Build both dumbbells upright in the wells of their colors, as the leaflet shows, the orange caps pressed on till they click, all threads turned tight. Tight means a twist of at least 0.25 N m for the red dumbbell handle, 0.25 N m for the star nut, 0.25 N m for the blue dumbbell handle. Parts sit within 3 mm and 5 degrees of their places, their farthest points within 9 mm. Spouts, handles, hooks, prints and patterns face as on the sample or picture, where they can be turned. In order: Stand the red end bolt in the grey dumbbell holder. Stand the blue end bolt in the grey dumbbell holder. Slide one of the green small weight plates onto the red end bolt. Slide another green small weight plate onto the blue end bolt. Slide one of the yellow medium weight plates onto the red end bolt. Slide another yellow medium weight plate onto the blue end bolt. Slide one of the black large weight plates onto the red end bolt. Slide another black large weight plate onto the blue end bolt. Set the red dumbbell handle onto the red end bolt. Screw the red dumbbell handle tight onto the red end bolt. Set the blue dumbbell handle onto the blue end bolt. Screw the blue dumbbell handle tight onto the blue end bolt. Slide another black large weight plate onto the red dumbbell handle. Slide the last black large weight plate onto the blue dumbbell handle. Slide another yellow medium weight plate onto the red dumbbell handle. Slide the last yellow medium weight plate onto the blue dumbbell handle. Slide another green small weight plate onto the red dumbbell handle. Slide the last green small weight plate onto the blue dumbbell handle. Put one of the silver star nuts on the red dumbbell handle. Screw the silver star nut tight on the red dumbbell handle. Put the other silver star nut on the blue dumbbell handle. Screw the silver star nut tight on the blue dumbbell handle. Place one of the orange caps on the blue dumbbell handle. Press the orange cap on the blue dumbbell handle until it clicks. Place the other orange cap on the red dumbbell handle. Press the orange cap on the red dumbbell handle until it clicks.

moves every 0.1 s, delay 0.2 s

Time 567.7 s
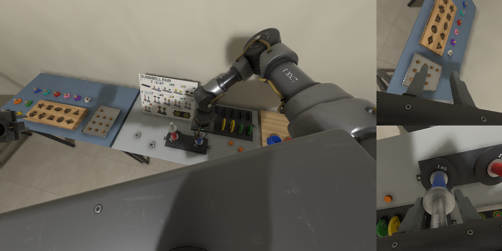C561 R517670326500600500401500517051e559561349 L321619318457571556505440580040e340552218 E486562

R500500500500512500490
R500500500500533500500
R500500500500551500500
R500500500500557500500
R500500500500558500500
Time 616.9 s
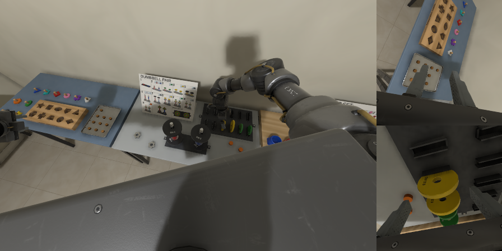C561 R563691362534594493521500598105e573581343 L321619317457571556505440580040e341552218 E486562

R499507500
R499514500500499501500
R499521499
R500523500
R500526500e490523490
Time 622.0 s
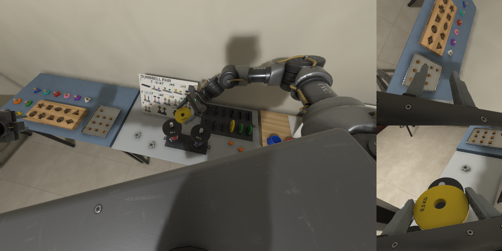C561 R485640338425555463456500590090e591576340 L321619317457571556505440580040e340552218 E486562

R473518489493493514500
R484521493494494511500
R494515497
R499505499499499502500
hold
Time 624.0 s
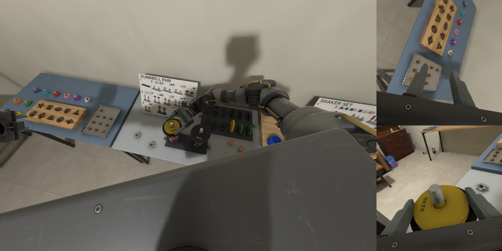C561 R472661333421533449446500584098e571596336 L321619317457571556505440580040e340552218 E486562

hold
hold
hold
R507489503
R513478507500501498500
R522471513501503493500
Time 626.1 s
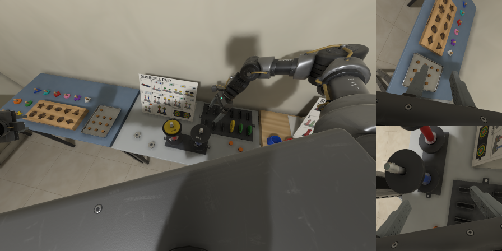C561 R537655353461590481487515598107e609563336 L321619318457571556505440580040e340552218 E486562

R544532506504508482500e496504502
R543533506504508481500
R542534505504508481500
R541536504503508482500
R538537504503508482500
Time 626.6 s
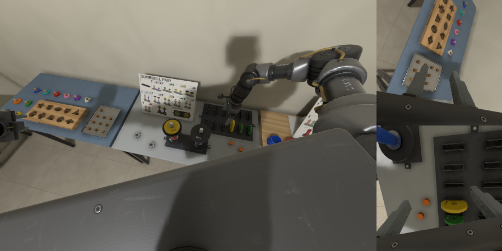C561 R559670356489599490505510599107e608564336 L321619318457571556506440580040e340552218 E486562

R535537503503507482500
R528533503503506485500
R522527502503505488500
R511515501502503493500
R504506500
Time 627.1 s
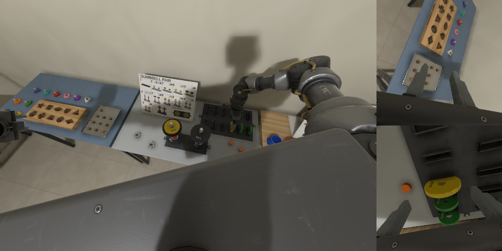C561 R576688358516599495519502598107e600574337 L321619317457571556505440580040e340552218 E486562

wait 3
R500500500
hold
R500500500
hold
hold
R499507501500500501500
R499514502
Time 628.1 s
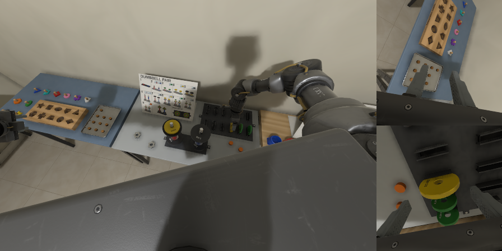C561 R578690358521598495521500598107e597577338 L321619318457571556506440580040e340552218 E486562

R499521501500500501500
R500523501
R501525500
R500525500
R500520499
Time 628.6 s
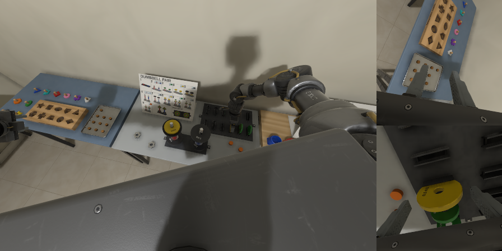C561 R578700359519598495521501598107e593584337 L321619317457571556505440580040e340552218 E486562

R499514500
R500506501
R500503500
hold
R500500500500500500460
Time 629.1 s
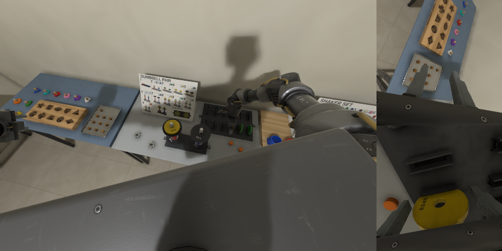C561 R578707359519598495521501598107e590589336 L321619317457571556505440580040e340552218 E486562

R500500500500500500460
R500500500500500500460
R500500500500500500460
R500500500500500500490
R500500500500500500490
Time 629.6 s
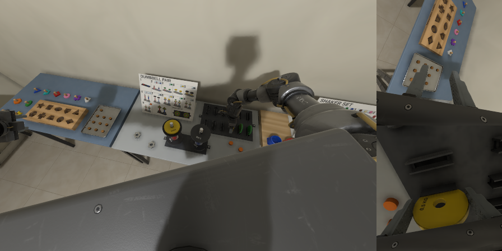C561 R578707359519598495521501598090e590589336 L321619318457571556505440580040e340552218 E486562

R500500500500500500490
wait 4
R500487500
R500473500
R500458501501500502500
R498451499501499505500
R494452498502498510500
R489458496503497516500
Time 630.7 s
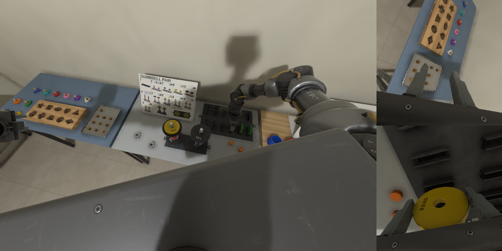C561 R578693358516599497520500598090e599578336 L321619317457571556506440580040e340552218 E486562

R486463494503497519500
R483463493503497520500
R479464492503497519500
R477465491503497519500
R475467489503496519500e527487479
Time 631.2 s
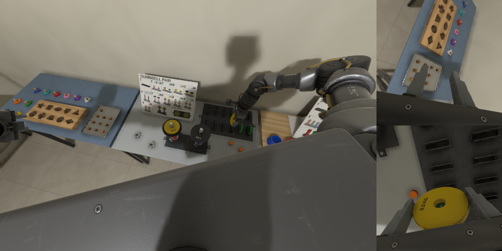C561 R570674356486599502515500599090e619566327 L321619317457571556506440580040e340552218 E486562

R473468488503496520500e523490480
R472470486502497520500e521493480
R472471486502497520500e518497481
R470472485502497520500e516499482
R469472484502496520500e513501484
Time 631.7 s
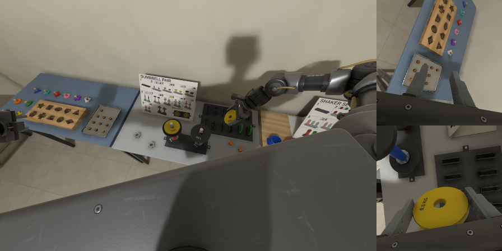C561 R559661350458591504510500599090e629562319 L321619317457571556506440580040e340552218 E486562

R468474483501496520500e510502487
R468476483501497520500e508503489
R467478481501497520500
R468479481501497520500
R467481480501497520500
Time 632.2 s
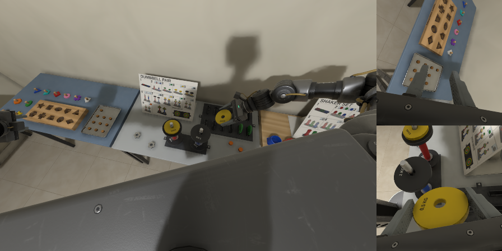C561 R541647341427569503504500600090e636564311 L321619317457571556506440580040e340552218 E486562

R466484480501497520500
R464488479500496520500
R465493480500496520500
R466501480499497520500
R470508482499497519500
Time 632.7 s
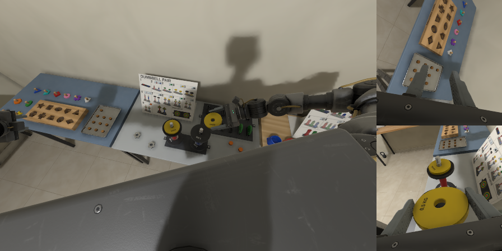C561 R526640333410544499498499600090e635570311 L321619317457571556506440580040e340552218 E486562

R476516487500498514500
R483520492500499508500
R492515496500500504500
hold
R500500500
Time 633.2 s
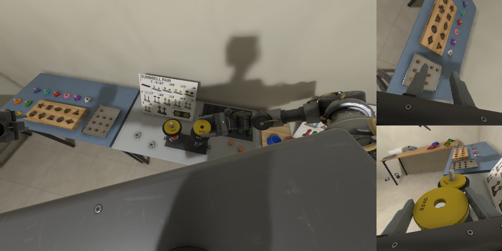C561 R514647326402521495495499600090e626587313 L321619317457571556505440580040e340552218 E486562

hold
hold
R501500500
R501501500499500501500
R501504500
R500507499e495503503
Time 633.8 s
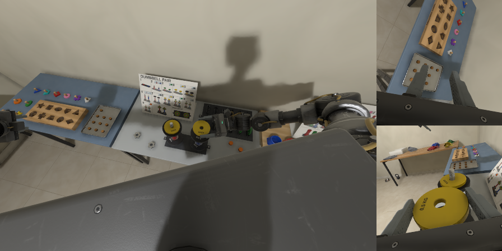C561 R514648326402521495495499600090e625587313 L321619317457571556505440580040e340552218 E486562

R500515499
R500521500
R501524500
R500523500
R500516499
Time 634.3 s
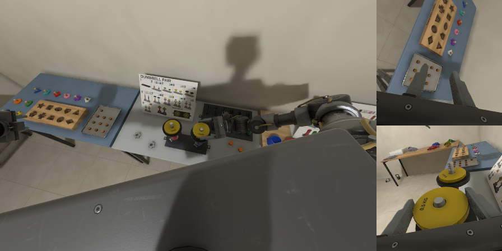C561 R514656326402520495495500600090e622592313 L321619317457571556505440580040e340552218 E486562

R500510499500500500514
hold
hold
hold
hold
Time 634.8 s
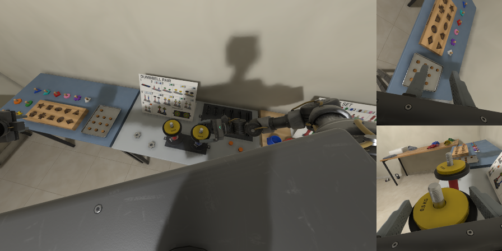C561 R514661326402520495495500600104e620596313 L321619318457571556505440580040e340552218 E486562

hold
R507491500500500499500
R515481501500500497500
R524477503500501491500
R529480504500502486500
R534487507501503482500
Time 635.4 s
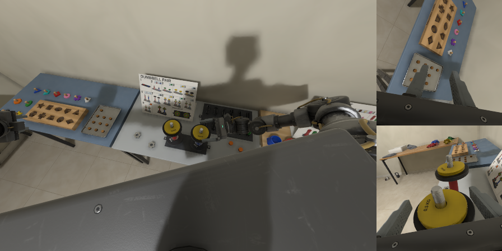C561 R518657326403523495495500600104e623592312 L321619317457571556505440580040e341552218 E486562

R537494509500503481482
R538500511500503481500
R539504511500503481500
R539509512500503480500
R538512513499503480500
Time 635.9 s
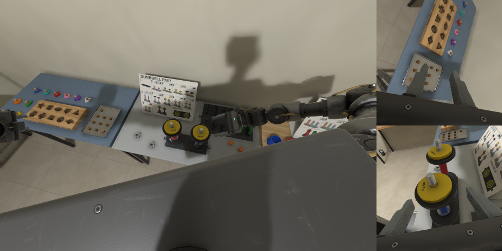C561 R537653331416554501501500600086e637571308 L321619318457571556506440580040e340552218 E486562

R537514514499502481500
R537516514499502481500
R536518515499503481500e498489507
R535519515499503480500e495493510
R534520514498503481500e492498512
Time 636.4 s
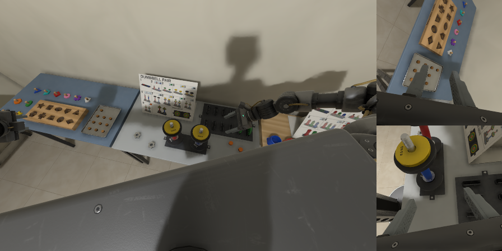C561 R554659337436577503506500600086e639566307 L321619318457571556506440580040e340552218 E486562

R534522514498503481500e490499514
R533523514498503481500e487500517
R531525515498503480500e483504520
R530526514498503480500
R528527514497503480500
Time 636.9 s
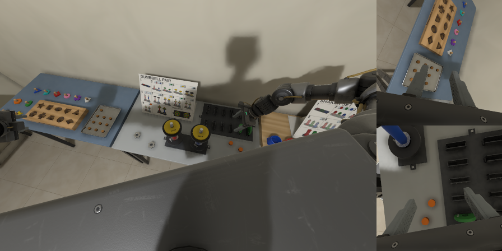C561 R573671345468595503512501599086e633564315 L321619318457571556506440580040e340552218 E486562

R527528513497503481500
R527529513497503481500
R526530511497503481500
R524529511497503481500
R521528509497503482500
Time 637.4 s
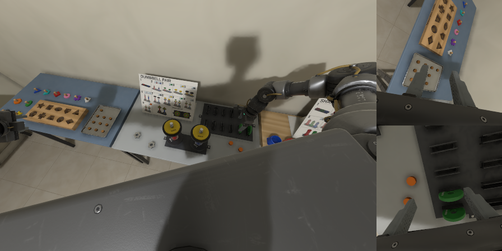C561 R586684352497600500517501599086e623569324 L321619317457571556505440580040e340552218 E486562

R517525507497502485500
R510516503498501491500
hold
R501500500501500499500
hold
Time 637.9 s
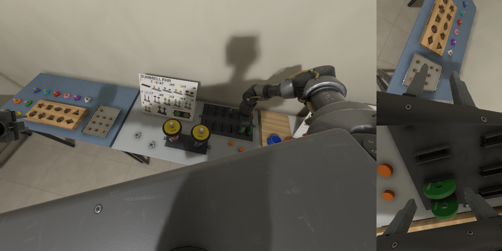C561 R594696355520598495520501598086e607579332 L321619317457571556505440580040e341552218 E486562

hold
hold
R499506501500501501500
R498514501
R499525500
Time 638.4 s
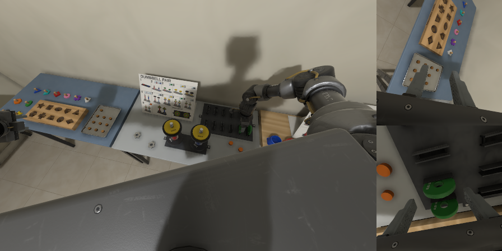C561 R594696355520598495521500598086e607579332 L321619317457571556505440580040e341552218 E486562

R499532500
R500528500
R499518500
R500507500
hold
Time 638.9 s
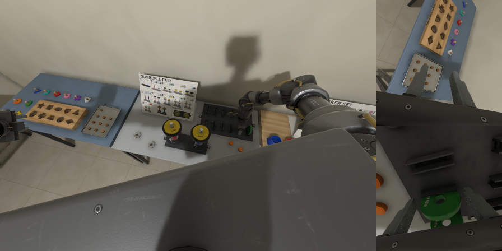C561 R593708355520598495521501598086e600589331 L321619317457571556505440580040e340552218 E486562

hold
R501500500501500500460
R500500501501500500460
R500500500500500500460
R500500500500500501460
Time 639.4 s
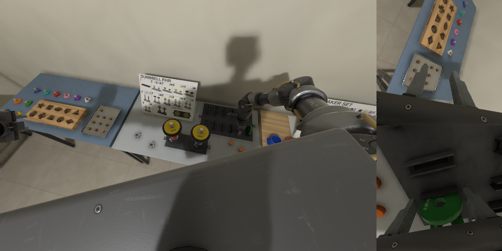C561 R593709355520598496521500598074e600589331 L321619318457571556505440580040e340552218 E486562

R500500500500500501490
R500500500500500500490
R500500500500500500490
hold
R500500500500500500500
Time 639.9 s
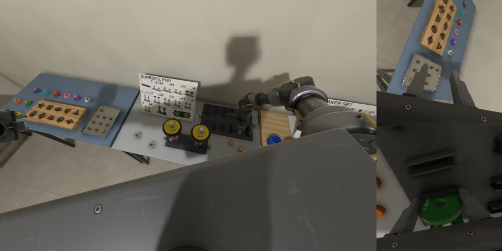C561 R593709355519598496521500598070e600589331 L321619318457571556506440580040e340552218 E486562

hold
hold
hold
R500487500
R499473500
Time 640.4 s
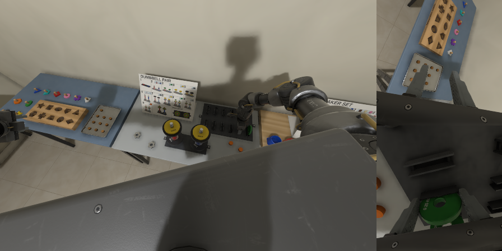C561 R593709355520598496521500598070e600589331 L321619318457571556505440580040e340552218 E486562

R497458501500499502500
R493451500500498505500
R482452499501495510500
R470457499502493514500
R461462498502491517500e522476492
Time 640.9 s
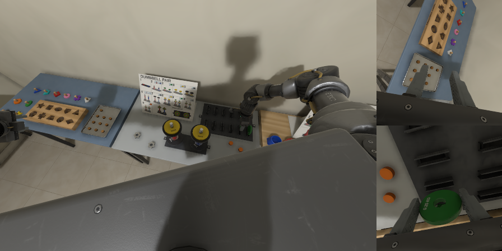C561 R591692355515599497519500598070e609578331 L321619317457571556506440580040e340552218 E486562

R457466497502491518500e517481493
R454468496501491518500e514485493
R453469496501491518500e511489494
R452470495500491519500e507492496
R451471494500491519500e504494498
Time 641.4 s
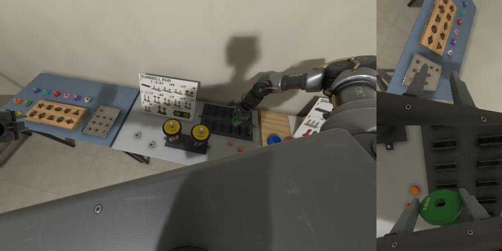C561 R569673354483599500502500600070e620566327 L321619317457571556506440580040e340552218 E486562

R450472493499491519500
R450473493499491518500
R450474493498491518500
R449474492497491518500
R449475491496491518500
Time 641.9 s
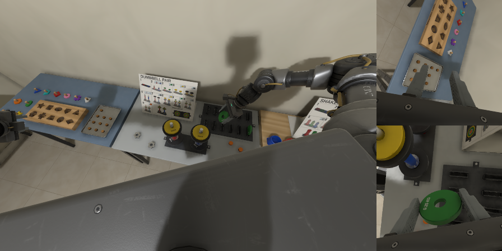C561 R544659351454589494487500599070e621564327 L321619317457571556506440580040e340552218 E486562

R450476491496491518500
R450477491496491518500
R450479491496491518500e482508511
R449480489495491518500
R449481489494491517500
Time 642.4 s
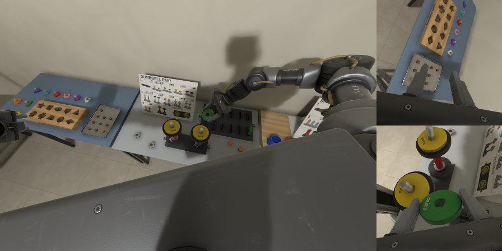C561 R521649346433572481472500596070e616567330 L321619317457571556506440580040e340552218 E486562

R449483488493491517500
R449486488493492517500
R450491488493492516500
R450495487493491516500
R452503487492491516500
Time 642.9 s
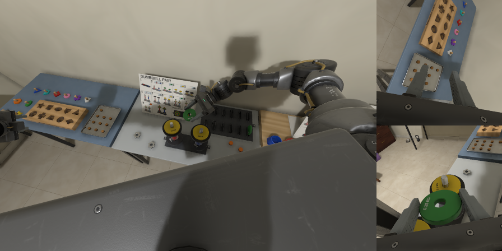C561 R493640340419544461456501590070e599577337 L321619317457571556505440580040e340552218 E486562

R456511487492492515500
R467518489494495511500
R478520492496497506500
R490514496
hold
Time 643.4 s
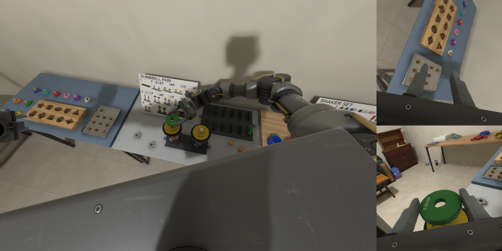C561 R474646334418521447446500584070e578592337 L321619317457571556505440580040e341552218 E486562

hold
hold
hold
R501500500500500502500
R502501499
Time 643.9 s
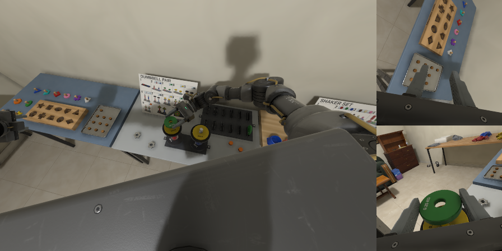C561 R473648334418521447446500584070e576593337 L321619317457571556506440580040e340552218 E486562

R502504499499500502500
R501509499
R501520499
R500528500
R500523500
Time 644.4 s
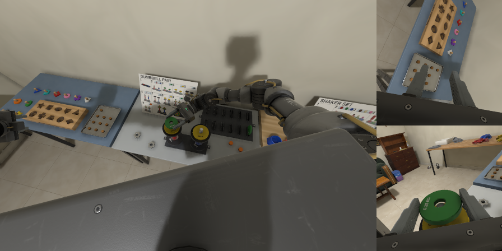C561 R473651334417518447446500584070e575595336 L321619317457571556506440580040e340552218 E486562

R500513500500500500514
R500504500
hold
hold
hold
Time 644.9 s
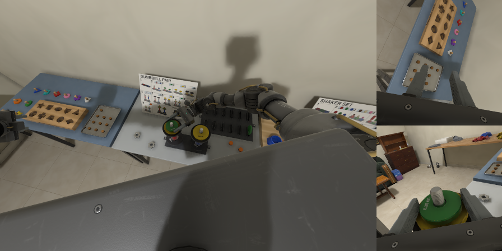C561 R473659334418518446445500584084e571599334 L321619318457571556505440580040e340552218 E486562

hold
R507489504501500499500
R515478508501501498500
R527471513504504493500
R537472512506507489500
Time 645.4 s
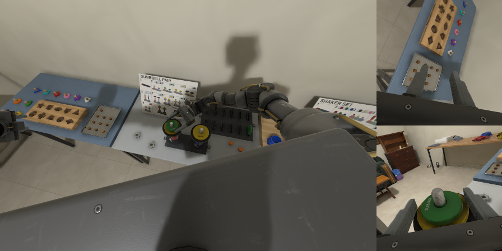C561 R476655335417520447446499584084e575596336 L321619317457571556505440580040e341552218 E486562

R547474513509508485500
R552481510508508484500
R555487510508509484500
R557492509507509484500
R558496508507508483500
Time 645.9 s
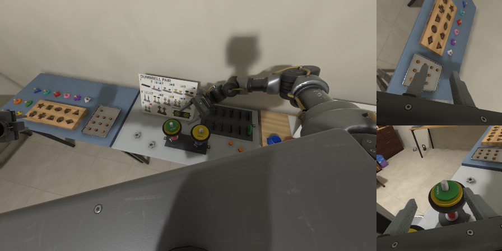C561 R498644341419546463458500591084e602577336 L321619318457571556506440580040e340552218 E486562

R560500508506508483500
R561505507506509482500
R561509507505509482500
R559512506504508482500
R559515507504508482500e521484484
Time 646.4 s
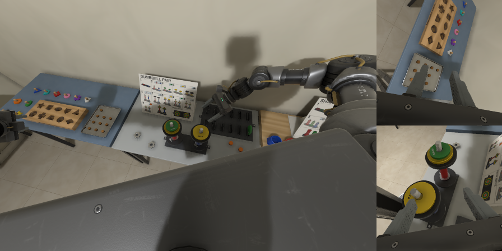C561 R528644345432571481473500596084e621564327 L321619318457571556506440580040e340552218 E486562

R559518506504509482500e519487484
R559522506503509482500e515492486
R558525505502509482500e511497489
R557527505502509481500e507498493
R555530505502509481500
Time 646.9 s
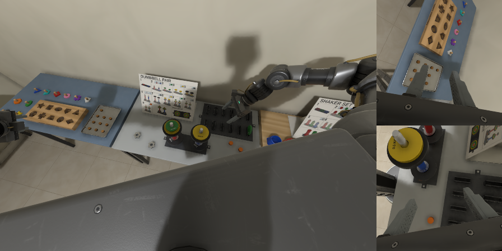C561 R555653348453588494486500599084e629559320 L321619318457571556505440580040e340552218 E486562

R554532505501509481500
R552535504500509482500
R550537503499509481500
R548538503499509481500
R546540502499509481500
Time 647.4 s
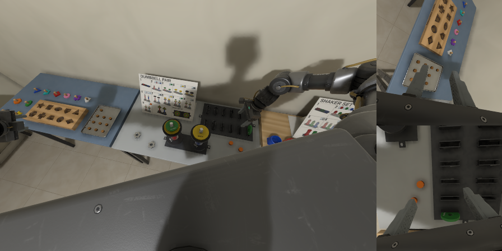C561 R585670351486599500504500600084e630562319 L321619318457571556506440580040e340552218 E486562

R543541501499508482500
R540542501498508483500
R533537501498507485500
R524529501498506489500
R513516500499503494500e485511508
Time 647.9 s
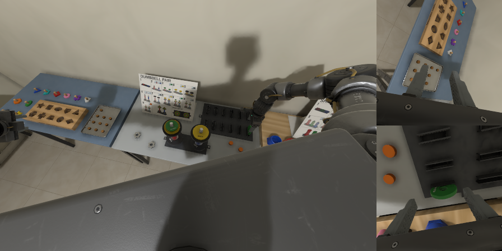C561 R605689351513599497517500599084e623571323 L321619317457571556505440580040e340552218 E486562

hold
R500500500
hold
hold
R500508501
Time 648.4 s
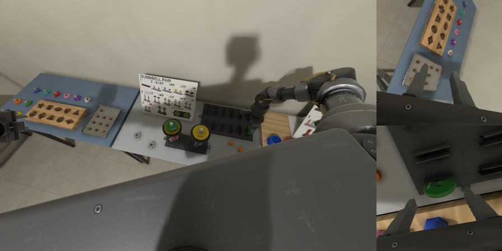C561 R609695352520598496521500598084e617576327 L321619318457571556505440580040e340552218 E486562

R499517502
R499528501
R499532501
R500527500
R500517500
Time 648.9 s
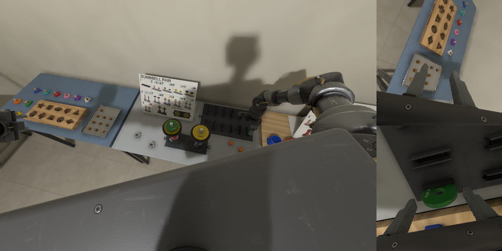C561 R609705352520598495521500598084e612584327 L321619317457571556505440580040e340552218 E486562

R500507500
hold
hold
R500500500501500499460
R500500501500500499460
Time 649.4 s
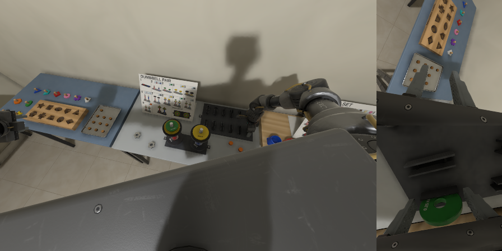C561 R609709352520598496521500598084e609588327 L321619318457571556505440580040e340552218 E486562

R500500500500500500460
R500500500500500500460
R501500500500500500490
R501500500500500500490
R501500500500500500490
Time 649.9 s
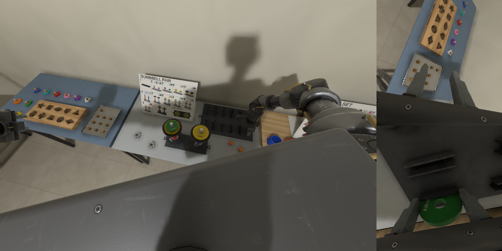C561 R609709352521598496521500598070e609588327 L321619317457571556505440580040e340552218 E486562

hold
hold
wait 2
R500486500
R499472500500500501500
R496458499501500503500
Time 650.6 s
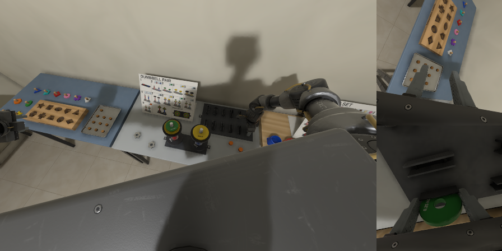C561 R609708352521598496521500598070e610586327 L321619317457571556505440580040e340552218 E486562

R491452497501500506500
R479453495502500512500
R468459492503500517500
R461464490504500520500
R459466490504500520500
